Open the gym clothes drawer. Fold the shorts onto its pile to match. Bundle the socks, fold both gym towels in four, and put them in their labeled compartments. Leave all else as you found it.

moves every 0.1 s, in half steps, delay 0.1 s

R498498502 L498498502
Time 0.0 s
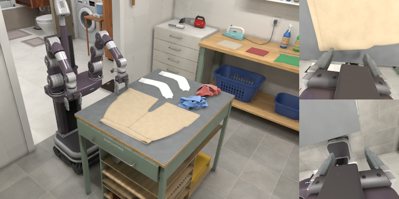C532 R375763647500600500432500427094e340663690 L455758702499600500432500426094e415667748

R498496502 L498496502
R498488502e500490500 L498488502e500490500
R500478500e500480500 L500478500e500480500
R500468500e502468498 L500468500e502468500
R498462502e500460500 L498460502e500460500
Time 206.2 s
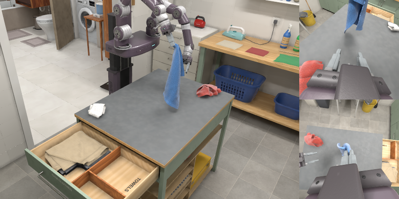C532 R542645654542584466459484410004e468573716 L570717709474558423405500532051e560621771

R498498502
hold
hold
hold
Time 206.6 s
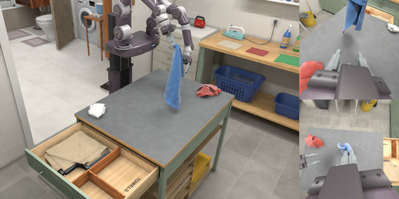C532 R542645654542584465457485411004e468573716 L569717709473557422405500532051e560622771

hold
hold
hold
hold
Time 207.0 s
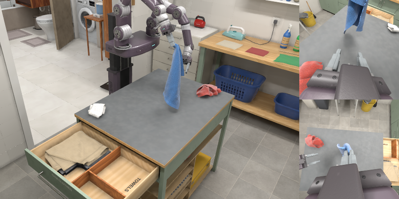C532 R543645654542584465457485411004e468573716 L569717709473557422405500532051e560622771

hold
hold
hold
hold
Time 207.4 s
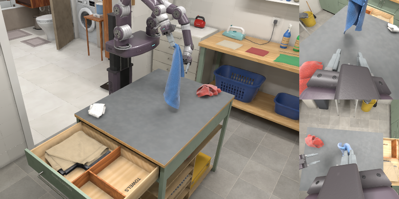C532 R542645654542584465457485411004e468573716 L569717709473557422405500532051e560622771

hold
hold
hold
hold
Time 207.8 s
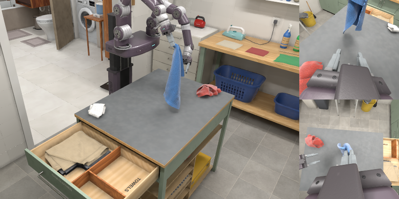C532 R542645654542584465457485411004e468573716 L569717709473557422405500532051e560622771

hold
hold
hold
hold
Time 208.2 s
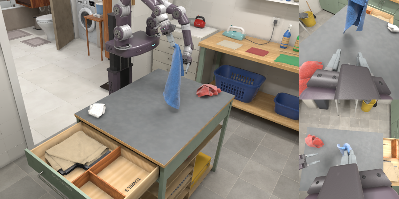C532 R542645654542584465457485411004e468573716 L569717709473557422405500532051e560622771

hold
hold
hold
hold
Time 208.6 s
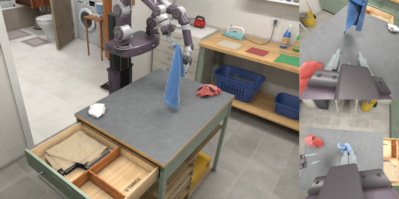C532 R542645654542584465457485411004e468573716 L569717709473557422405500532051e560622771

hold
hold
hold
hold
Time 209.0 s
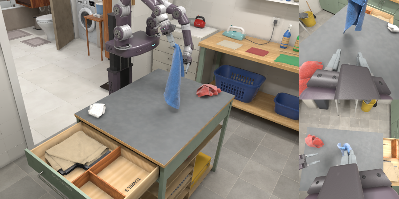C532 R542645654542584465457485411004e468573716 L569717709473557422405500532051e560622771

hold
hold
hold
hold
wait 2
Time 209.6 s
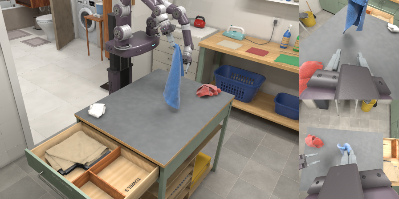C532 R542645654542584465457485411004e468573716 L569717709473557422405500532051e560622771

hold
hold
hold
hold
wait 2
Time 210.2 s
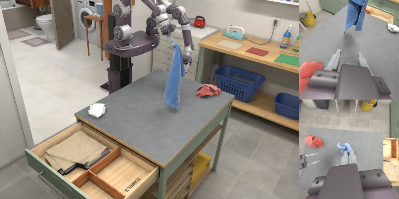C532 R542645654542584465457485411004e468573716 L569717709473557422405500532051e560622771

hold
hold
hold
hold
R498498502498496500500 L493502493
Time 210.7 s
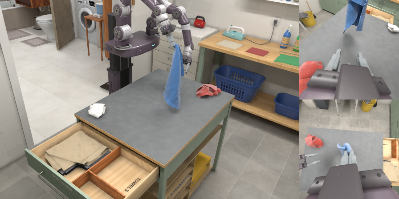C532 R542645654542584465457485411004e468573716 L569717709473557422405500532051e560622771

R498498502494490503500 L486504481500502500497
R498498500491482507500 L477508472500506500500
R498498500489478509500 L473510464500508498500
R498498500489476509500 L472512462500508500500
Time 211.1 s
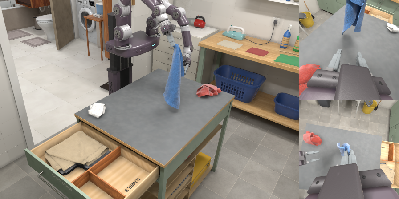C532 R543645654542584465466479408005e468573716 L566719704471557423406500535048e559623768

R498498502489476509500 L472510462500508500500
R498498502487476509500 L472510462500508500500
R498498502487476509500 L470510463500508500497
R498498502489476509500 L470512463500508500500
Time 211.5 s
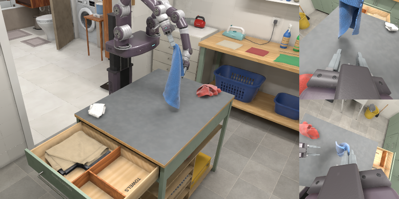C532 R543645654542584465484469406004e468573716 L561722696467558425409500541048e557627762

R498498502489476509500 L472512462498508500500
R498498502487476511500 L472512462498508498500
R498498502487476511500 L473510464500508498500
R498496502489476509500 L473510464500508500500
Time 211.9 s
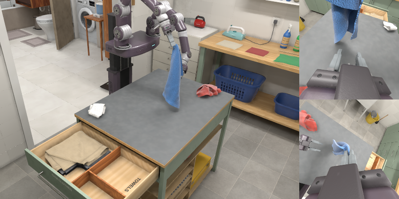C532 R543646654542584465503460408004e468573716 L555725687462558427411500546045e555631756

R498496502489476509500 L473510464500506500497
R498498502491482507500 L477508472500506500500
R498498502492488505500 L484504479
R498498504496494502500
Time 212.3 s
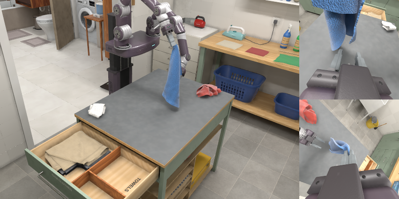C532 R542645654542584465519455413004e468573716 L550727680459558430414500550042e552634751

hold
L500498502
hold
hold
hold
